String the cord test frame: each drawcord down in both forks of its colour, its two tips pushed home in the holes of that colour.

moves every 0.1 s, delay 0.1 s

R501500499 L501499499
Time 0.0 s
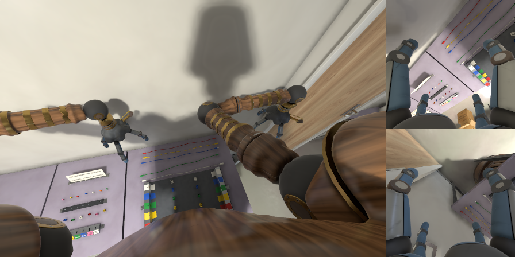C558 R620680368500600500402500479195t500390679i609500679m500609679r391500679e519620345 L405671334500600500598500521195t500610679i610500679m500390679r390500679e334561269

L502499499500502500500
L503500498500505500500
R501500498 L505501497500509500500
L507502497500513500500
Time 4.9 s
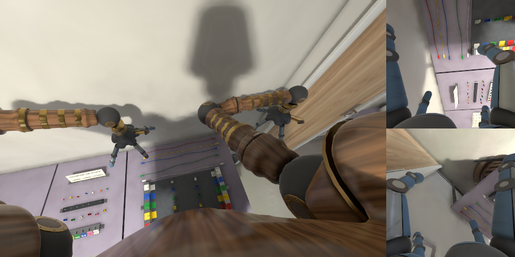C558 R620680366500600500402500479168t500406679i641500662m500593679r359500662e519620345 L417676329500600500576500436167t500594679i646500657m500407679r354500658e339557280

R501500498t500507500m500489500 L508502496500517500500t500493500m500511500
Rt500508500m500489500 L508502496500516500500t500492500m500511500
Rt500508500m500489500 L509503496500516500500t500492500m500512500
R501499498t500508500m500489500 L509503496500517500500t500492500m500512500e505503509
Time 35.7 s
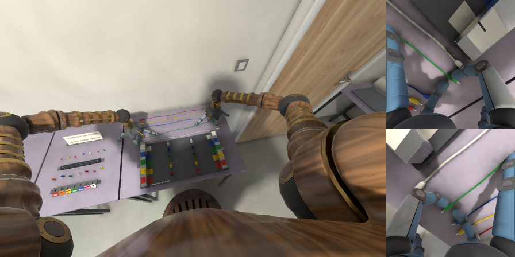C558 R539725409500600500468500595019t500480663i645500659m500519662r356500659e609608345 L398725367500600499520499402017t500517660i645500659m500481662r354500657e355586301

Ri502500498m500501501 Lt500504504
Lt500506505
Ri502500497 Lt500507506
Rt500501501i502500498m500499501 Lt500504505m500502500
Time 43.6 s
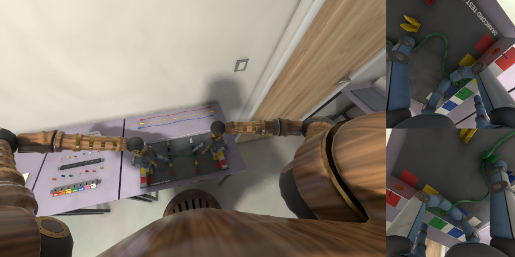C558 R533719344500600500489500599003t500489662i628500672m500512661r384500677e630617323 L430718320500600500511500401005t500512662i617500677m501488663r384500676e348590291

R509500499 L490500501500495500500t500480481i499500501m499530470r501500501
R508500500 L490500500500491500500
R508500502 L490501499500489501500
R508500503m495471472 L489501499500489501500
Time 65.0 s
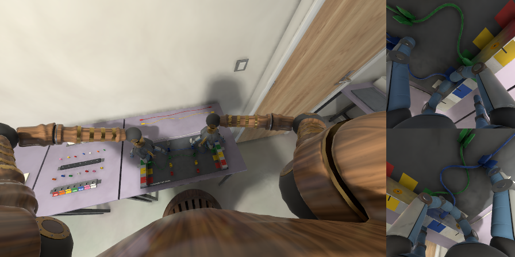C558 R528719357500600500489500599000t500493661i617500677m501507662r382500676e624618329 L423719333500600500511500401004t500512661i616500677m499488661r385500677e349587293

R505498500t500490501i523500485m499510501r478500486 L502499499t500501499m500499499
R505492500t500490502i517500487m499511502r485500490e504493502 L501494499t500501499m500499499
R503483499t500493502m499509502r491500493e504489505 L501484499
R502474503t500498501m500503501 L499474503m500499500
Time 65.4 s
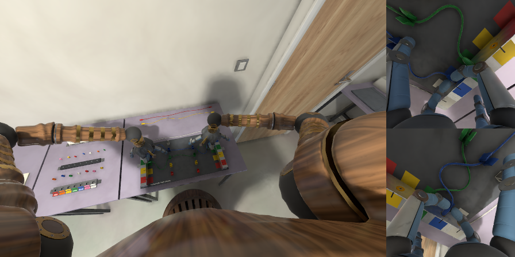C558 R530717357500600500489500599013t500483662i643500660m500516662r358500661e625617328 L424717334500600500511500401008t500514661i616500677m499487661r385500677e349586293

R503467510t500501500r497500497 L496467509t500501501i512500494m500498501r487500494
R504471524500499500500m500499500 L490473520500499500500t500502501i517500491m501498501r480500489
R507485539500498500500m500499500e495484514 L483487534t500502502i517500490m501498502r477500485e502488506
R509497550e491487516 L479497543500499500500i516500489r485500490e506497509
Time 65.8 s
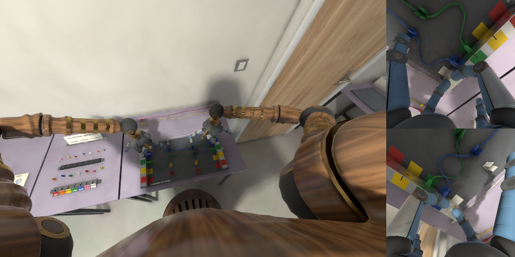C558 R532705368500600500487500599015t500483663i645500658m500517663r354500658e626608333 L419705343500600500512500401012t500516662i631500669m500485662r367500668e348576295

R510501553500498500500e489491515 L478500546500499500500i514500489r488500491e508500511
R510501552e487493515 L478501545500498500500m500499500r493500494e509502512
R511499552501499500500e485494515 L478500544i506500495e510505512
R511500551501498500500e483495516 L478501544501499500500r498500498
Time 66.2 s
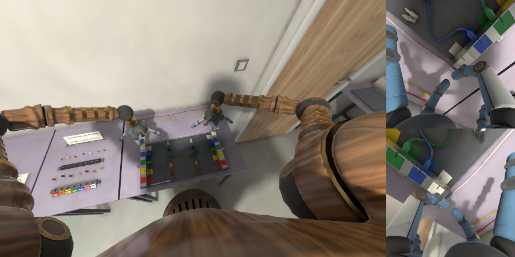C558 R536706388500600499485501599014t500483663i645500658m500517663r354500657e623605337 L411706360500600499514499401013t500517663i644500659m500484663r357500660e351575298

R510503551501498500500e479497517 L478502544501499500500r497500497
R510505551501499500500e476499517 L478505545501499501500r497500497
R510507551501499500500e473500517 L478507546501498501500r495500496
R510508549501498500500e471502517 L479509544r497500497
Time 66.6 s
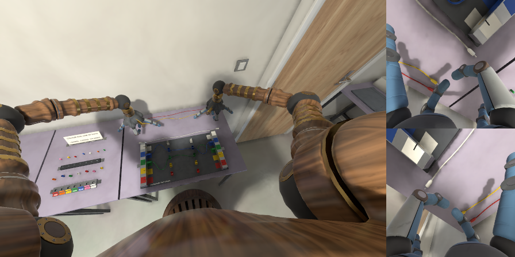C558 R541708414500600499482501598014t500483663i645500658m500517663r354500657e612603346 L400708383501600499516499401013t500517663i646500658m500483663r359500662e358581306

R509509546e468503517 L479509541
R508508539502499500500 L483507534501499501500r495500496
R505505527502499500500 L488505524r497500497
R504503514 L493503513
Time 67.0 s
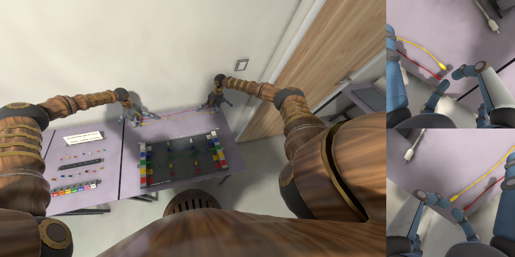C558 R544711431500600499480501598014t500483663i645500658m500517663r354500657e601604351 L392712398501600499518499402013t500517663i646500658m500483663r358500661e367587311

R502500504 Lr495500496
Lr497500497
hold
L500499499r495500496
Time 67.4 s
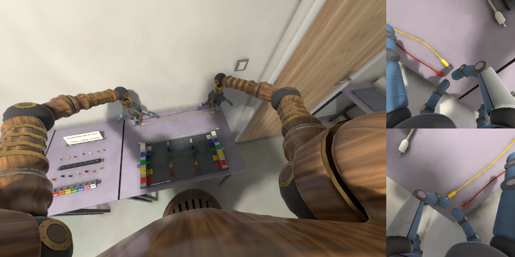C558 R544712433500600500480500598014t500483663i645500658m500517663r354500657e600604351 L392712400500600500518500402013t500517663i646500658m500483663r359500662e367588312

Lr497500497
hold
R500499499 Lr495500496
Lr497500497
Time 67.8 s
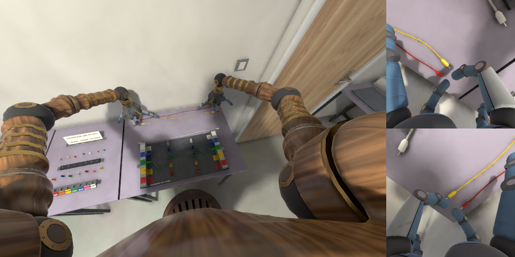C558 R544712433500600500480500598014t500483663i645500658m500517663r354500657e600604351 L392712400500600500518500402013t500517663i646500658m500483663r360500663e367588312

R498501498500501500500t500497500m500503500 L503501499t500503500m500497500
R496505498500503500500 L509505500500502500500r495500496
R494511497500505500500 L515512501500504500500r495500496
R493518497500505500500 L517518501501504500500r492500493
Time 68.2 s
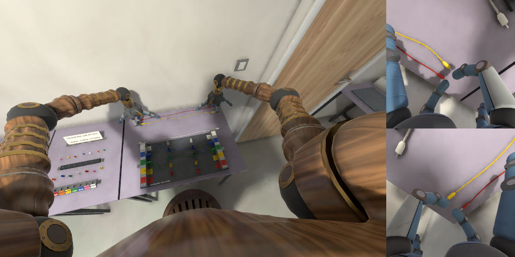C558 R543714433500600500485500599019t500481663i645500658m500520663r354500657e598606351 L395715401500600500515500401019t500519663i646500658m500481663r358500661e370590314

R494521497500504500500 L514520500501503500500r496500496
R498518497e484508503 L507518500500502500500
R500515497 L503515499
R500513498501500500500 L501513498
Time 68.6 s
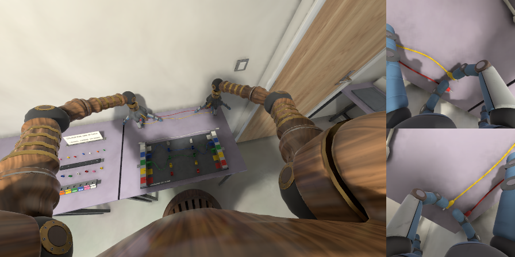C558 R541723432500600499488501599020t500480663i645500658m500520663r354500657e594610351 L399723401500600500511500401019t500519663i646500658m500481663r354500658e375596315

R500510498 L500510498
hold
Lm500499501
L500501499t500501501
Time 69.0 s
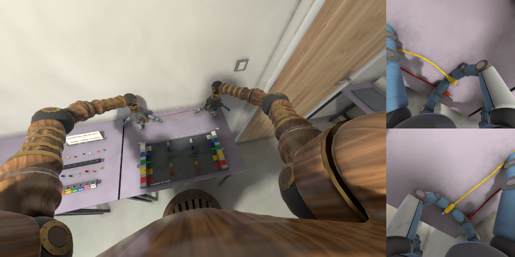C558 R541726432500600500488500599019t500481662i645500658m500520662r354500657e592612351 L399726401500600500511500401018t500519662i646500658m500481662r354500657e376598316

hold
Rt500504501m500496501 Lt500496501m500504501
hold
Rt500504501m500496501 Lt500496501
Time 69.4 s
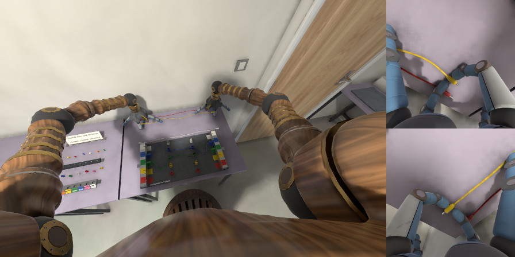C558 R541726432500600500488500599014t500484663i645500658m500517663r354500657e592612351 L399726401500600500511500401012t500516662i646500658m500484662r354500657e376598316

Rt500505500m500495500 Lt500496501m500504501
Rt500505500m500495500 Lt500496501m500504501
Rt500499500m501500500 Lt500497498m500505497r501500501
Rt500506494i497500502m500489491r503500503 Lt500489491i494500505m499518486r506500505
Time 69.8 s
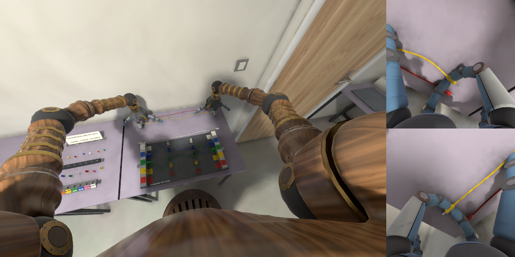C558 R541725432500600500488500599008t500487663i645500658m500514663r354500657e592611351 L399725401500600500511500401007t500513663i646500658m501486663r354500657e376598316

Rt500514487i493500506m500478480r507500506 Lt500481484i492500506m499528475r508500506
Rt500520483i492500506m500471472r508500506 Lt500479483i492500506m499530472r508500506
Rm500472474r508500506 Lt500480483i492500506r508500506
R500495499i492500506r508500506 L501496498i492500506r508500506
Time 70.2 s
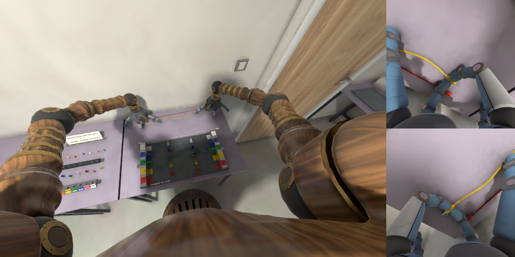C558 R541726432499600500488500599004t500489661i643500660m500512660r361500663e593612351 L399726401500600500511500401003t500511661i640500662m500488661r361500663e376598316

R500489499i492500506r508500505 L501489499i492500506r508500506
R499480499i492500506r508500505 L501481500i492500505r508500505
R498473498i492500505r508500505 L502473500i492500505r508500505
R498472498i492500505r508500505 L502473498i492500505r508500505
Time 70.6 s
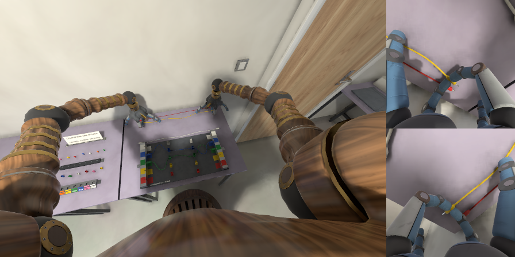C558 R541720432500600500488500599003t500489660i634500667m500512661r371500669e595610351 L399720401500600500511500401003t500511661i631500669m500488661r370500669e374594315

R498478498i492500505r508500505e500489505 L501478498i492500505r508500505
R499486499i492500505r509500504 L501486499i491500505r509500504
Ri491500505r507500503 Li492500504r508500504
Ri491500504r505500502
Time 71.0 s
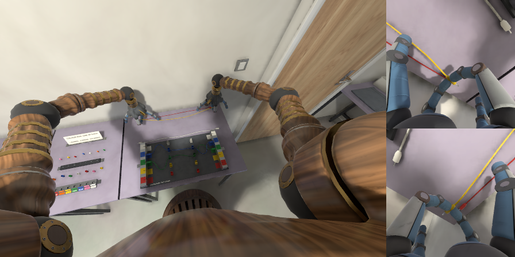C558 R540712432500600500488500599003t500489660i623500673m500512661r382500676e598605352 L400712401500600500511500401003t500511661i619500675m500488661r381500675e371588315

R500499499i493500504 Li496500502r503500502
hold
hold
hold
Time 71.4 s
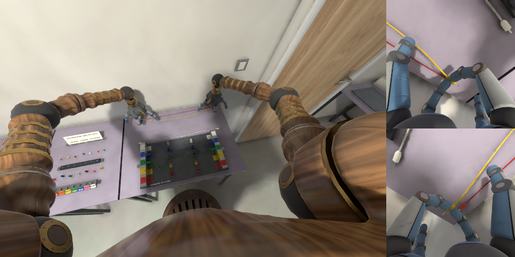C558 R540712432500600500488500599003t500489660i616500677m500512661r384500676e598605352 L400712401500600500511500401003t500511661i616500677m500488661r384500677e371588315

L500499498
R500499498 L500499498
hold
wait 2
R501496489 L500496492
